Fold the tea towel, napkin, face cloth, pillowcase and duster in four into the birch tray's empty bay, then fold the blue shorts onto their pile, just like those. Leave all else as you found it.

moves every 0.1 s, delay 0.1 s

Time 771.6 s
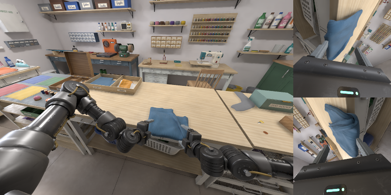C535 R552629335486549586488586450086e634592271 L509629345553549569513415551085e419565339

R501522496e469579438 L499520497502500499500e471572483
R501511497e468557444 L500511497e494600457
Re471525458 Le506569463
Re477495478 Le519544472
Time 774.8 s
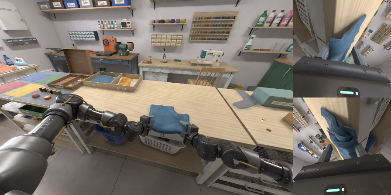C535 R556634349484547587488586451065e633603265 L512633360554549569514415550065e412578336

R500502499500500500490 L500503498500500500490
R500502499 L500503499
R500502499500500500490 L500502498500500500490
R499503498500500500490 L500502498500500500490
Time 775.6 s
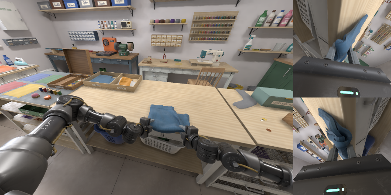C535 R555636347484548587488586450026e633604264 L512635358554549569514415550035e411580335

R500503497e500503498 L500502498
Re500502499 L500501498500500500493
hold
hold
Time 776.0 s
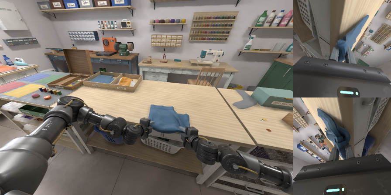C535 R555636346484548587488586451019e633605264 L512636357553549569514415550019e411581335

R500500500500500500492 L500500500500500500493
hold
R500501499
hold
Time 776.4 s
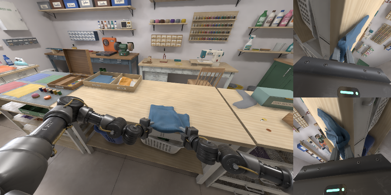C535 R555636346484547587488586451014e633605264 L512636357554549569514415550013e411581335

hold
hold
R500500500500500500493 L499501500500500500495
R500500500500500500493
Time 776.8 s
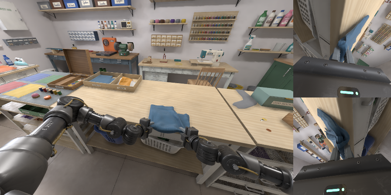C535 R555637346484547587488586451014e633605263 L512636357554549569514415550013e411581335

R500501499500500500497 L499501499
hold
R500501500500500500497
hold
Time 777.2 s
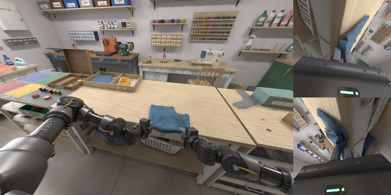C535 R555637346484547587488586451012e633605263 L512636357554549569514415550009e411582335

L500500500
hold
R500500500500500500490 L500500500500500500495
L500500499500500500495
R500501499500500500495 L500501499
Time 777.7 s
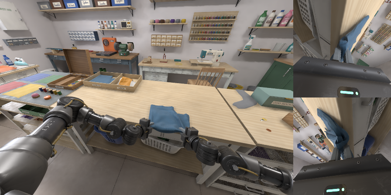C535 R555637346484547587488586451011e633606263 L512636357554549569514415550008e411582335

R500501499500500500495
R500501500500500500495
R500500500
hold
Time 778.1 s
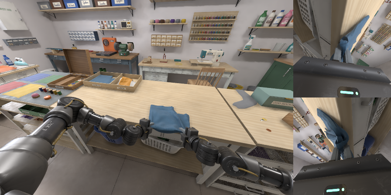C535 R555637346484547587488586451011e633606263 L512636357553549569514415550008e411582335

hold
hold
hold
hold
hold
R500501501
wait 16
R499492501496500501500e503475515 L501492500497500500500
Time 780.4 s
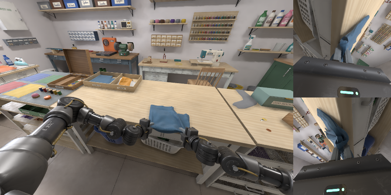C535 R555637346484547587488586451011e633606263 L512636357553549569514415550008e411582335

R499484501493500501500e502453530 L501484501494500501500
R500477502490500502500e498442538 L500478503492500501500
R502479502489500501500e492448535 L498479503491500502500
R504477505490501501500e490452531 L499477506492499502500
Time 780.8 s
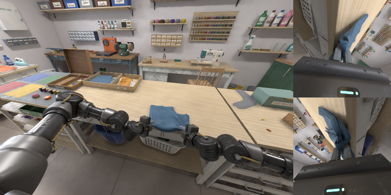C535 R554632346483552583486583445011e633593271 L512632357553553565514418555008e413574337

R504477508491501501500 L501477508493499502500
R504478510492501501500 L502478510493499502500
R503477511492501501500 L502477510493499502500
R503477510492501501500 L502478510493499502500
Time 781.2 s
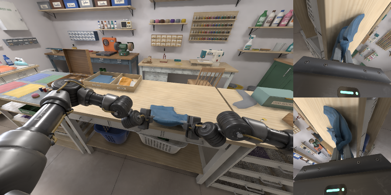C535 R556623349482562577484575436009e630577281 L513622360552561560516424564008e418559338

R503476510493501501500 L502477510493500502500
R502477510493500501500 L502477510493500502500
R502478510493500501500 L502477510493500502500
R503477510493500501500 L503477510493499502500
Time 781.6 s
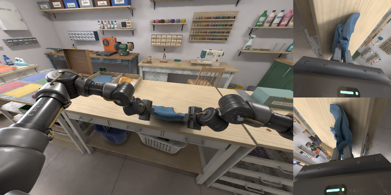C535 R557614353482569570482568429009e628566284 L513614364549568554518431571008e420549338

R502476511493501501500 L502477511493499502500
R503478513494501501500 L503478513494500502500e506480497
R504480516495500501500 L503479516495500502500
R504481518495500501500 L504480518495500502500
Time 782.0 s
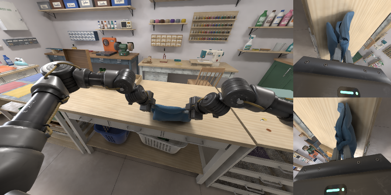C535 R558605358481575564481561423009e625557287 L515605369547574548519439577008e421542337

R504481518495500500500 L505481517495500501500
R504481517495501500500e489476505 L505481518495500501500
R504480517495500500500e489471504 L503481518495499501500
R505480518495500501500e487474504 L503480518496499501500
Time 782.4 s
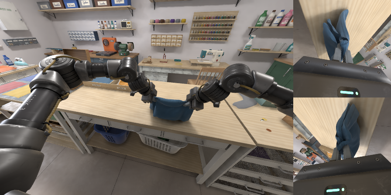C535 R560598365480579558480555419009e621551289 L516597376545579542520445581008e425537336

R505480518495500501500 L504480517496500502500
R505482518495501501500 L505482517495500502500
R504480518496501500500 L505480518495499502500
R504482516497501500500e482480506 L504482517
